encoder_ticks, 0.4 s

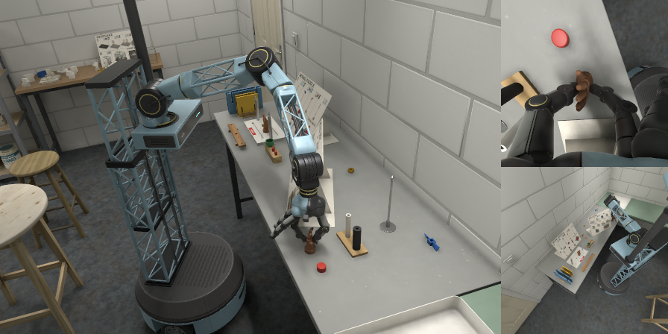R joints -2 73 -55 83 63 55 117, 735 -405 65, 0 -10 -100, -100 6 -1, 15, tips 0 -20 177, 30 125 157, 0 18 179, -30 124 157. Torso joints 642. Base. Camera 855 -1483 1034, -23 82 -52, 97 21 -11
2020,2878,1418,2987,2761,2672,3380,15,0,-20,177,30,125,157,0,18,179,-30,124,157,642,0,0,2048

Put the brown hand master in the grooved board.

2020,2876,1417,2988,2760,2673,3380,0,0,-7,170,30,113,166,0,-4,168,-30,115,165,642,0,0,2048
